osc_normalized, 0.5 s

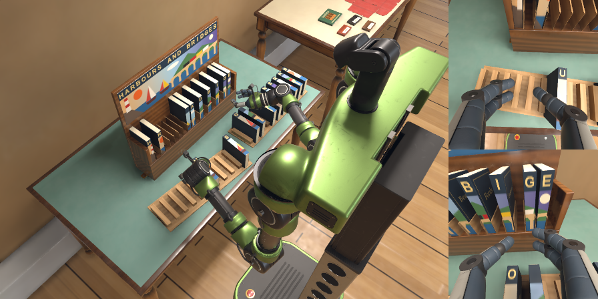R 645 -363 192, 91 0 -42, 1 -100 2, 29, tips 0 -24 146, 12 23 147, -12 22 147. L 542 92 185, 54 1 -84, -5 -100 -4, 30, tips 0 25 146, 12 -23 147, -12 -23 147. Base. Camera -95 658 1480, 37 -47 -80, -78 -63 0

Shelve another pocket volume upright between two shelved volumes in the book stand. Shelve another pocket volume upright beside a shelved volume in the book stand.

[-0.183, 0.195, -0.036, -0.041, 0.543, -0.040, 0.53, 0.000, 0.000, 0.000, 0.000, 0.000, 0.000, 0.000, 0.000, 0.000, 0.009, -0.492, -0.010, 0.052, 0.199, -0.037, 0.52, 0.000, 0.000, 0.000, 0.000, 0.000, 0.000, 0.000, 0.000, 0.000, 0.000, 0.000, 0.000]
